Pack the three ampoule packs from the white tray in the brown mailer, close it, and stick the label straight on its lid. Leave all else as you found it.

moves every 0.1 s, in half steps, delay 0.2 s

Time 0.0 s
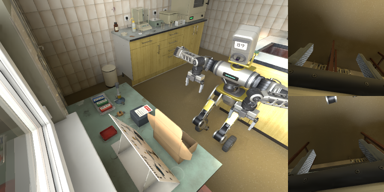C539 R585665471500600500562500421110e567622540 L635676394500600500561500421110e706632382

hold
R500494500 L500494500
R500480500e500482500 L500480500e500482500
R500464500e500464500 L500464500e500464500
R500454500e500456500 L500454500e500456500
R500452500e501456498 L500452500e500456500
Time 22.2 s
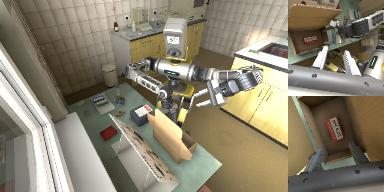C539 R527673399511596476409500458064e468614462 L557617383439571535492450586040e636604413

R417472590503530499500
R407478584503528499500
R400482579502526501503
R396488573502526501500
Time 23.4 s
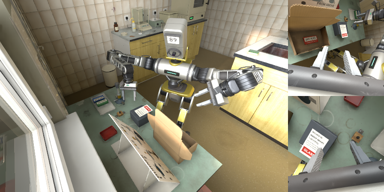C539 R459666447495597474402501520070e431618526 L557617383439571535492450586040e636604413

R387522555500536500500e504540576
R388526558500538500500
R391530560501540503503
R394534563501544503500
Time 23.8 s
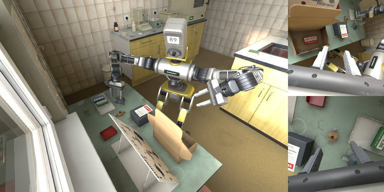C539 R437670458490597476409501542070e431625540 L557617383439571535492450586040e636604413

R395534566500546500500
R403534567500548500500
R415532561499546502503
R434524547501536503500
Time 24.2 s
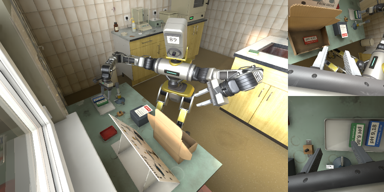C539 R413677472483597481429501570073e434633552 L557617383439571535492450586040e636604413

R454518535502524501500
R477508518500512500500
hold
hold
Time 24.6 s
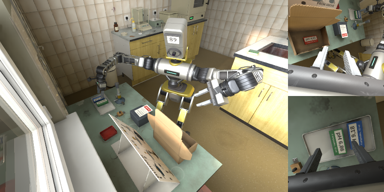C539 R400682482478597486448500586076e436636557 L557617383439571535492450586040e636604413

hold
hold
R501520498500500500493
R502542496500500500485
R502558496
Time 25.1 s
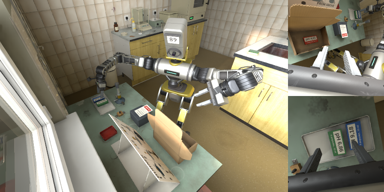C539 R400682482478597486448500586076e436636557 L557617383439571535492450586040e636604413

R502562496
R503556499
R500544500
R500538500
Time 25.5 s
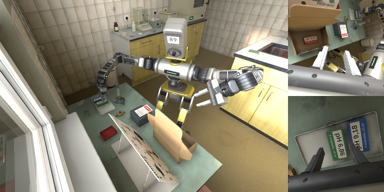C539 R401696481478597486448500586061e436637557 L557617383439571535492450586040e636604413

R500534500
R500520500
hold
R500500500502500501500
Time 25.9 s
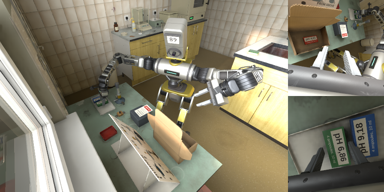C539 R401703481478597486448500586061e435637556 L557617383439571535492450586040e636604413

R500500500502500501485
hold
hold
hold
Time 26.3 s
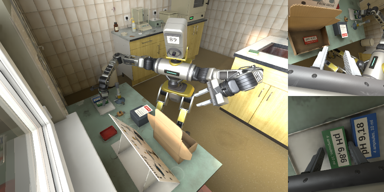C539 R401704481478597487448499585049e435637556 L557617383439571535492450586040e636604413

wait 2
R500474500
R501446498500498500500
R505428489500494500500
R509422475500488500500
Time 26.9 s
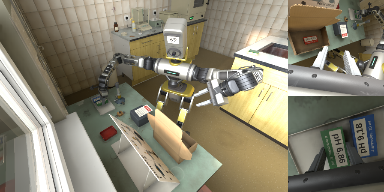C539 R401700481478597487448499585049e435637556 L557617383439571535492450586040e636604413

R518424453500478500500
R534430436500468500500
R557440433500462500500
R577452438500460500500
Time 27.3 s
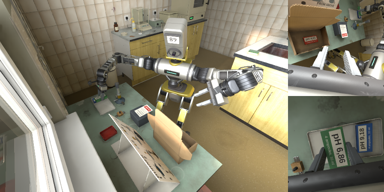C539 R404683474480597484437500578049e434635553 L557617383439571535492450586040e636604413

R593460442500462500500
R603466444500462500500e491476461
R608472447498462499500e493468456
R611478450498462499500
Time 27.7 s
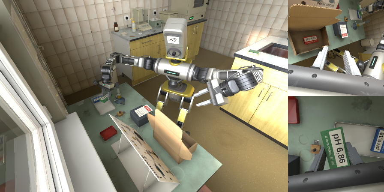C539 R425672458486597478415499552049e431629542 L557617383439571535492450586040e636604413

R614482454501464498500
R613486455501466498500
R613488455500466500500
R614488454500466500500e506468420
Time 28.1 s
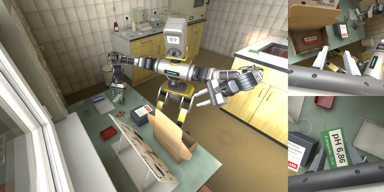C539 R447668449492597475405500530049e430624533 L557617383439571535492450586040e636604413

R614492454499466497500e515464415
R614494454499466497500
R612496453500468500500
R611498450500468500500
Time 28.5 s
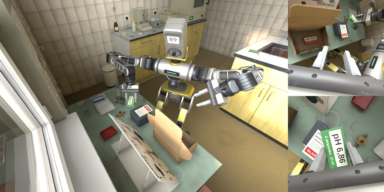C539 R473666439499597474400500504049e431617515 L557617383439571535492450586040e636604413

R612500448498468499500
R611502446498470499500
R607506440500470500500e563490405
R602508435501470498500e569496412
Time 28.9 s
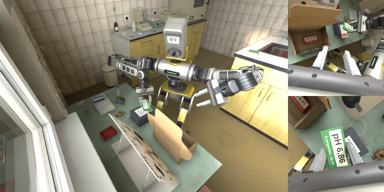C539 R501666426506597475403500477049e443613487 L557617383439571535492450586040e636604413

R598512431498472499500
R592516424498474499500
R579522412498476499500
R566528404498478499500
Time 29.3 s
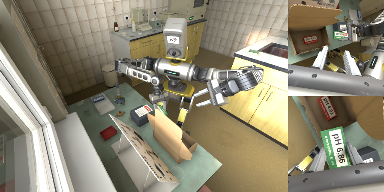C539 R523669411511597477410500456049e460614468 L557617383439571535492450586040e636604413

R546532400498482499500
R526532405498486499500
R512526422497492501500
R504518445497496501500
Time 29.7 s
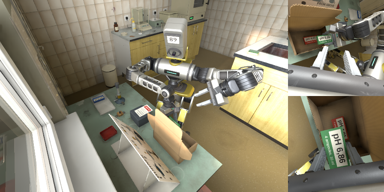C539 R535676390516597479418501443049e478622455 L557617383439571535492450586040e636604413

R498510471
hold
hold
hold
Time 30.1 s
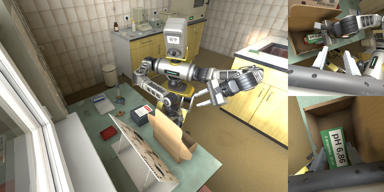C539 R536678383516597479419501441049e485625453 L557617383439571535492450586040e636604413

R498498499
hold
R498498499
R499498497
hold
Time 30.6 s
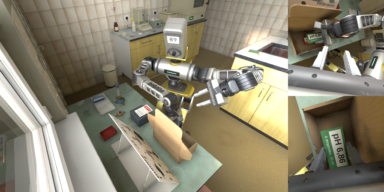C539 R536678383516596479419500442049e485625453 L557617383439571535492450586040e636604413

hold
hold
R500520500
R500544500
R500560500
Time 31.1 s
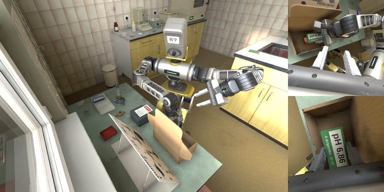C539 R536678382516596479419500442049e485626453 L557617383439571535492450586040e636604413

R500566500
R500560500500498500500
R500546500
R500534500
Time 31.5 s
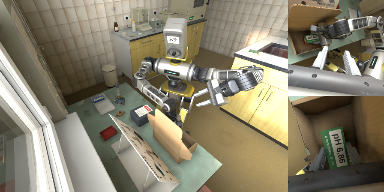C539 R536692383516597479419500442049e485633452 L557617383439571535492450586040e636604413

R499526502500500500512
R500514500
R500504500
hold
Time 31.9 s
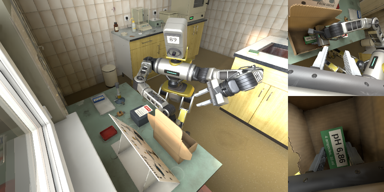C539 R536699383516597479419500441061e485636452 L557617383439571535492450586040e636604413

hold
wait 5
R500476500
R500448500
R499426502500502500500
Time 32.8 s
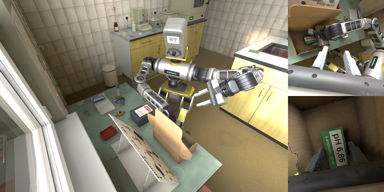C539 R536699383516597479419500441061e485635452 L557617383439571535492450586040e636604413

R497418507
R488430523500506500500
R478450541500512500500
R463462565500522500500
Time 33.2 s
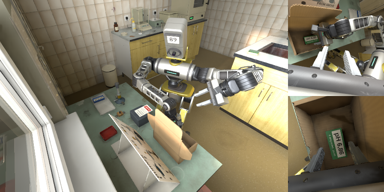C539 R536684383515596479419500442061e484628453 L557617383439571535492450586040e636604413

R449468587500530500503
R434474596502532501500e413456560
R424480594503532499500e416462568
R414486587503532499500
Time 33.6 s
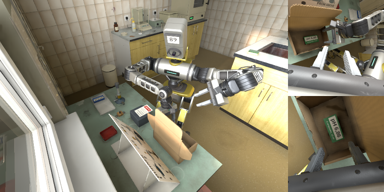C539 R526674400511596475409500458064e464616464 L557617383439571535492450586040e636604413

R406488581503530499500
R400494574502530501500
R396498568502528501503
R392502562502528501500
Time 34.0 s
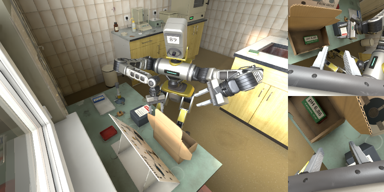C539 R506670418505596474402500481064e446613482 L557617383439571535492450586040e636604413

R388504558502528501500e447510601
R388506556502526501500e455516603
R389508554502526501500e462526601
R387510554500526500500e474528600
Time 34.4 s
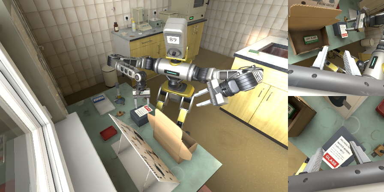C539 R485670430500596473400500500067e436614499 L557617383439571535492450586040e636604413

R387512554500528500500e484526598
R390512553502528501503
R389514554502528501500
R390514557502528501500
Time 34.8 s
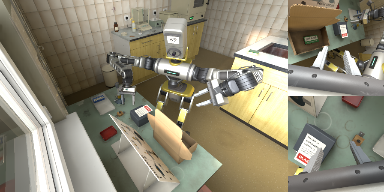C539 R460672443495596474402501520067e430620521 L557617383439571535492450586040e636604413

R393516560500530500500
R395516561500530500500
R396514564502532501503
R398514569501534503500
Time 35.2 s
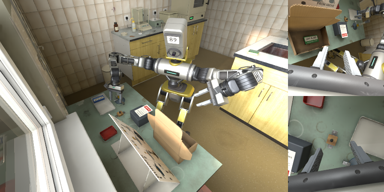C539 R433676457489597476410501544070e431630544 L557617383439571535492450586040e636604413

R402516575499534502500
R407514579500536500500
R410512583502538501500
R418512582502536501500
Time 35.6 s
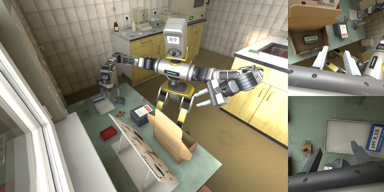C539 R413679471484597479422500563073e434634553 L557617383439571535492450586040e636604413

R427512577499532502503
R443508560499526502500
R462506542502518501500
R480502522502510501500
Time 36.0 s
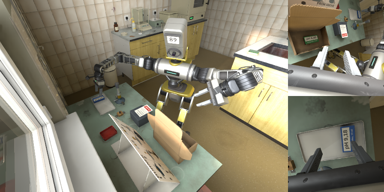C539 R393682491479597485444500583076e439638562 L557617383439571535492450586040e636604413

hold
hold
hold
hold
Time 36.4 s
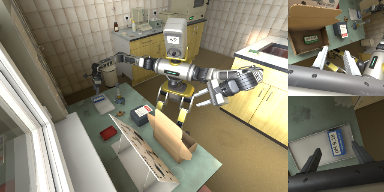C539 R389683495477597487450500587076e439638563 L557617383439571535492450586040e636604413

hold
R501520498500500500497
R503542499500498500494
R502558501
R500562500
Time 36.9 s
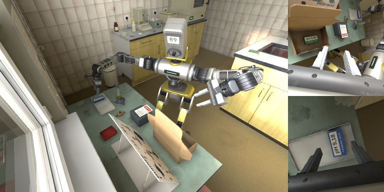C539 R389686495477597487450500586070e439638563 L557617383439571535492450586040e636604413

R500554500498500499500
R501544498
R502540501
R500532500
